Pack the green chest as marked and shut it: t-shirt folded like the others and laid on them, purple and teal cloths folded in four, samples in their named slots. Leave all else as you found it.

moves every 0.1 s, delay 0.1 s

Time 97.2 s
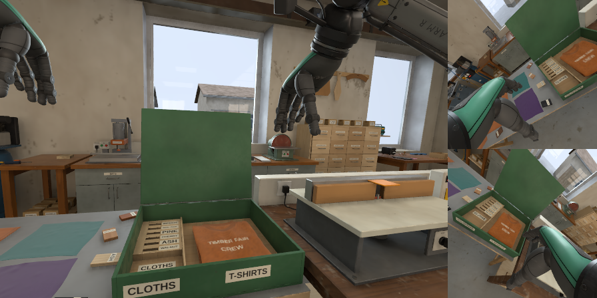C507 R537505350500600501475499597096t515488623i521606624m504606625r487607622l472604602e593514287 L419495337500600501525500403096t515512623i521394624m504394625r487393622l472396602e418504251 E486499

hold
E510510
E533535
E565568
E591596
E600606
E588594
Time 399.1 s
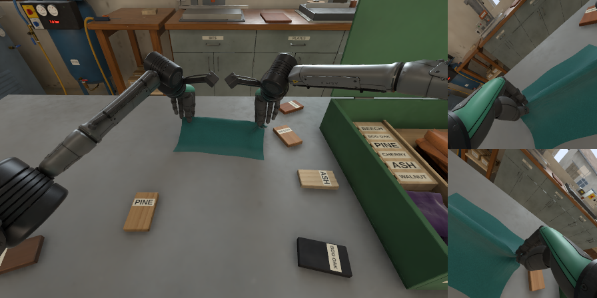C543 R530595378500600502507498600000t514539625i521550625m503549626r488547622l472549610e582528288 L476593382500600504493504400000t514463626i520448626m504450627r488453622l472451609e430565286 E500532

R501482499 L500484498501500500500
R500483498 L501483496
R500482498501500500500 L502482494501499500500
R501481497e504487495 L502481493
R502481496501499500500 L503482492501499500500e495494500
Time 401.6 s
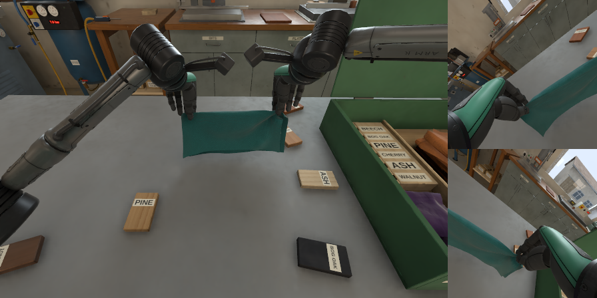C543 R536571358500599510500490599000t514539625i521550625m503549626r488547622l472549610e602514274 L482575358500599510500510401000t514463626i520448626m504450627r488453622l472451609e420566282 E500532

R500500500
hold
hold
hold
hold
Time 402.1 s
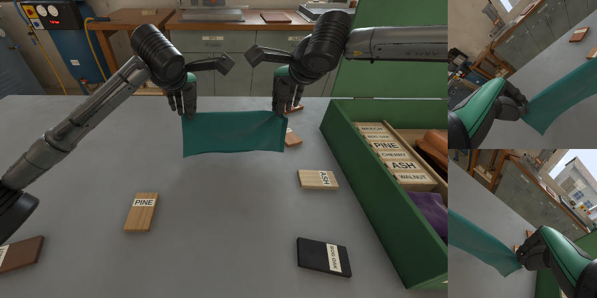C543 R536571358500600510499490599000t514539625i521550625m503549626r488547622l472549610e602514274 L482575358500599510500510401000t514463626i520448626m504450627r488453622l472451609e420566282 E500532

hold
hold
hold
hold
hold
hold
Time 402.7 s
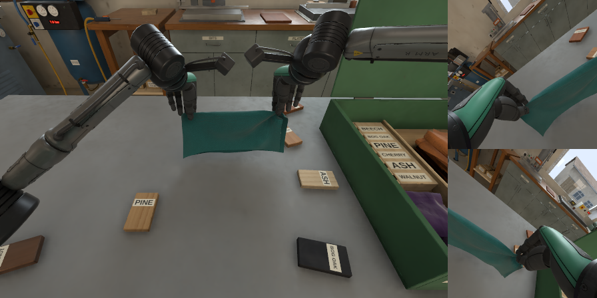C543 R536571358500600510499490600000t514539625i521550625m503549626r488547622l472549610e602514274 L482575358500599510500510401000t514463626i520448626m504450627r488453622l472451609e420566282 E500532

hold
R500501499501500500500 L500501499
R501504499 L501503499501500500500
R502507498 L502506498e496501498
R502508497 L502508497
R502510495501500500500 L502509497
R502511494 L502511495501500500500
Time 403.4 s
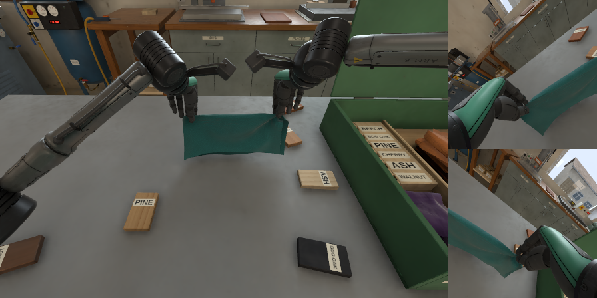C543 R537573357500599511499489599000t514539625i521550625m503549626r488547622l472549610e603515273 L482577358500599511500511401000t514463626i520448626m504450627r488453622l472451609e419567281 E500532

R502513493501500500500 L502512494
R501513491501500500500 L501512492501500500500
R500512488502500500500 L500511490501500500500
R500511486 L500510488502500500500
R500511484501500500500 L500510486
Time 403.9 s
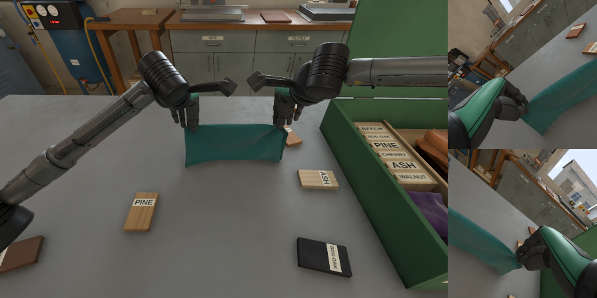C543 R537580353500599513500487599000t514539625i521550625m503549626r488547622l472549610e605518272 L483583354500599513500513401000t514463626i520448626m504450627r488453622l472451609e417570278 E500532

R500510483501500500500 L500509485501500500500
R500510483 L500509484501500500500
R500510484501500500500e504501496 L500509485
R500512484501500500500 L500511485501500500500
R500512485502500500500 L499511487
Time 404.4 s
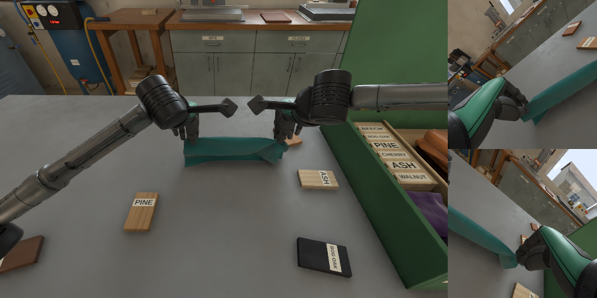C543 R537585346500599515500485599000t514539625i521550625m503549626r488547622l472549610e608520270 L483588347500599515500515401000t514463626i520448626m504450627r488453622l472451609e414574274 E500532

R500513486 L500511487501501500500
R500512486 L500511487501501500500
R500513486501500500500 L500512487501500500500
R500513486 L500512487501500500500
R500513486501500500500 L500511488501500500500
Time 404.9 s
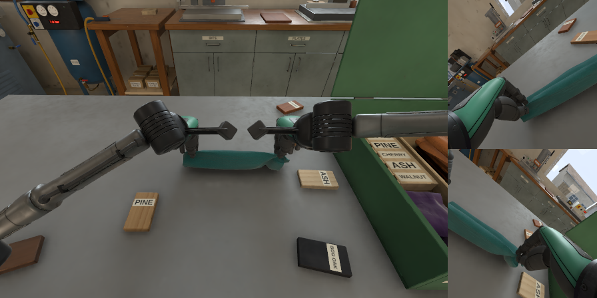C543 R537591339500598517500483598000t514539625i521550625m503549626r488547622l472549610e611522268 L483593341501599517499517401000t514463626i520448626m504450627r488453622l472451609e410577270 E500532

R500513486501500500500 L500511488501500500500
R501513486 L500511487501500500500e494502493
R500513486501500500500 L500511486501500500500
R500512486 L500511486
R500512486 L500511487501500500500
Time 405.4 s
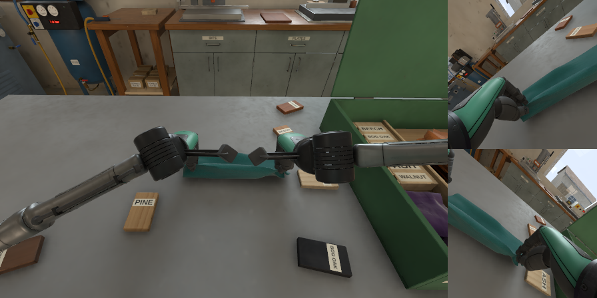C543 R537598332500598519500481598000t514539625i521550625m503549626r488547622l472549610e612526267 L483599335500598519499519402000t514463626i520448626m504450627r488453622l472451609e407579266 E500532

R500511486 L500510487
R500512486501500500500 L500510487
R500511487 L500509488
R500509489 L500508489
R500507490 L500506491501500500500
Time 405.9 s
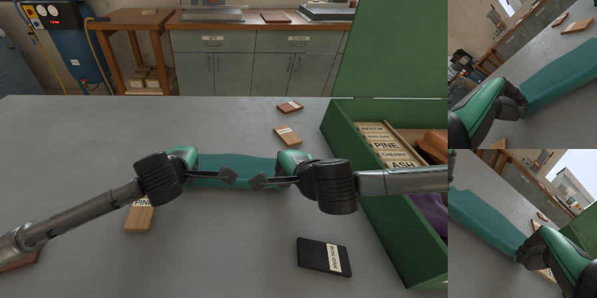C543 R537604325500598520500480598000t514539625i521550625m503549626r488547622l472549610e613529267 L483605328500598520500520402000t514463626i520448626m504450627r488453622l472451609e405582262 E500532

R500506492 L500506493
R500505494 L500505494
R500504495 L500503496
hold
L500500499
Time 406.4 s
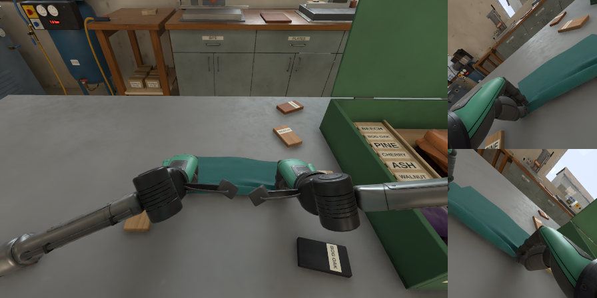C543 R537607321500598520500480598000t514539625i521550625m503549626r488547622l472549610e614531267 L483607325500598521500521402000t514463626i520448626m504450627r488453622l472451609e404583259 E500532

hold
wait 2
R500499499t503514495i499492497m501498498r500502500l499502500e498497501 L500499499t502482494i500507497m501505497r500498500l500498501
R500499498t502501498i500507501m501508500r499511501l497510501 L500499498499500500500t501495498i501496500m500494499r500492500l498490501
R500499497499500500500t501487500i500517501m500516500r499521500l498520501 L499499497t501511499i501486500m500483499r499482501l499479501
R500499497t502483500i500521501m501518500r500522500l500520500 L499499497498500500500t501517499i500486499m500477501r500480500l500478500
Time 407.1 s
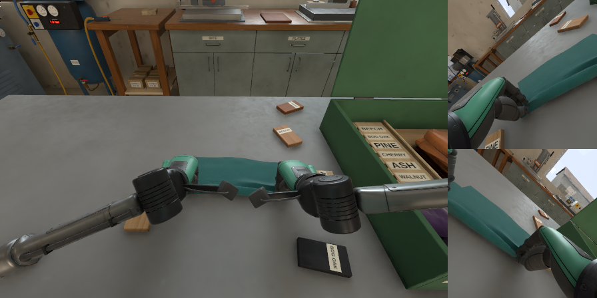C543 R537607321500598520500480598000t513538625i521550625m503551625r487550622l471552610e614530267 L483607324500598521500521402000t514462625i521447626m504448626r488451622l472448610e404583259 E500532

R500499497498500500500t501483501i500519500m500514500 L500499497t500518499i500483499m500483499l501486499
R500499497t500491500i500510499m500510500r501507499l501507499 L501499497499500500500t500509500i500490500m500493499r501491499l502493499
R500499497498500500500t500497500l502505499 L500499497499500500500r500494500l501497499
R500498497m500503500 L500499497498500500500r500496500
R500498497499500500500r500501500l501502500 L500499497
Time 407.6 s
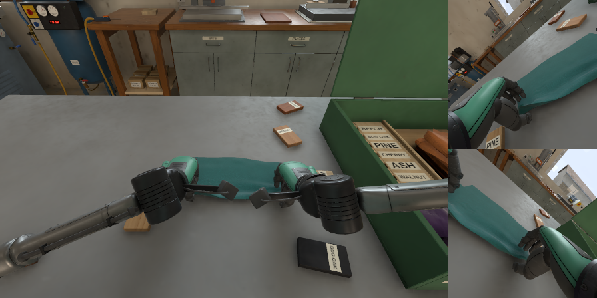C543 R537607319500598518500482598036t515521625i521572626m504572625r488572621l472573609e614530266 L483607323500598518500518402036t515479624i521428625m504427625r488429622l472426609e404583259 E500532

R500499497499500500500 L500499497498500500500
R500499497498500500500 L500499497
R500499497 L500498497499500500500
R500499497498500500500 L500499497499500500500
R500499497 L500499497498500500500
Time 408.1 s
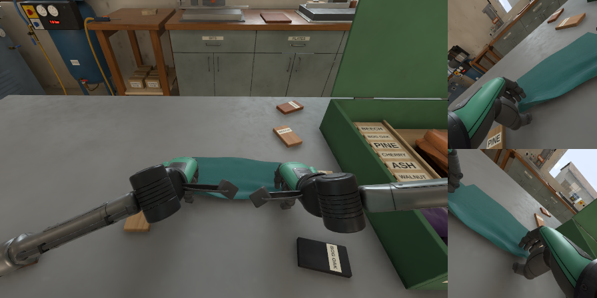C543 R537607318500599515500485599036t515521625i521572626m504572625r488573621l473575609e614530266 L483607321500599516500516401036t515479625i521427625m504428625r488427622l472425609e404583259 E500532

R500499498
hold
hold
R500496500499500500500 L500495500499500500500
R500491500497500500500 L500491499498500500500
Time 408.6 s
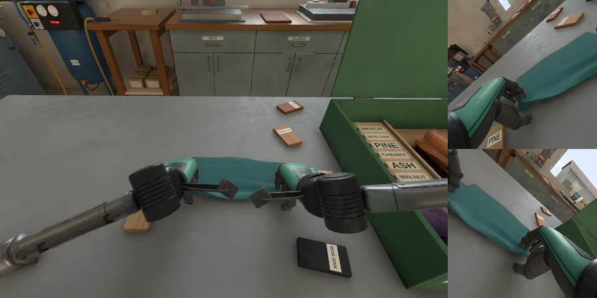C543 R537606317500599514500486599036t515521625i521572626m504572625r488573621l473575609e615529266 L483606321500599514500514401036t515479625i521427625m504428625r488427622l472425609e404583260 E500532

R500486500496500500500 L500486499497500500500
R500484499496500500500 L500484500496500500500e503493510
R500483499496500500500 L500483500495500500500
R500483500495500500500 L500483500495500500500
R500485500496500500500 L500485499496500500500
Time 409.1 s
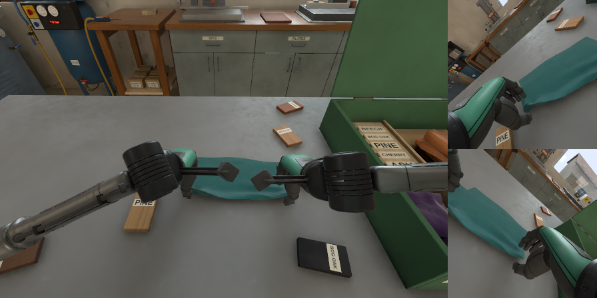C543 R537599317500600508500492600036t515521625i521572626m504572625r488573621l473575609e615526264 L483599320500600507500507400036t515479625i521427625m504428625r488427622l472425609e406580263 E500532

R500488500497500500500 L500488500497500500500
R500493499 L500493499
hold
L500499500
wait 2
R500502502 L500502502
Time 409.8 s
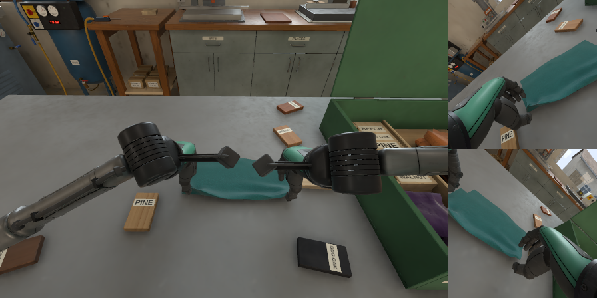C543 R537595316500600504500496600036t515521625i521572626m504572625r488573621l473575609e616524263 L483595320500600504500504400036t515479625i521427625m504428625r488427622l472425609e407579266 E500532

R499505504 L500504504
R499508506 L500508507
R499510507 L499511508
R500512506 L499513508
R500513504 L500513506
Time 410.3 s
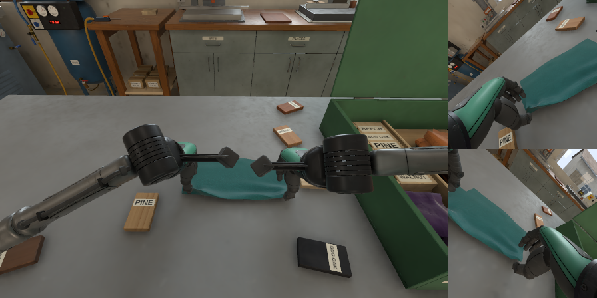C543 R537598318500600504500496600036t515521625i521572626m504572625r488573621l473575609e615525264 L483598322500600504500504400036t515479625i521427625m504428625r488427622l472425609e407580265 E500532

R500513502e496501505 L500513503
R500513501 L500512501
R500513500 L499513500
R500513500 L500514499
R500510500 L500512499
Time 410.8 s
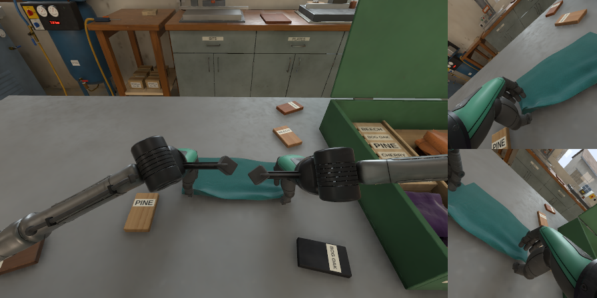C543 R537605320500600504500496600036t515521625i521572626m504572625r488573621l473575609e613527267 L483605324501600504500504400036t515479625i521427625m504428625r488427622l472425609e407581263 E500532

R500508500 L500508500
L500504500
hold
hold
hold
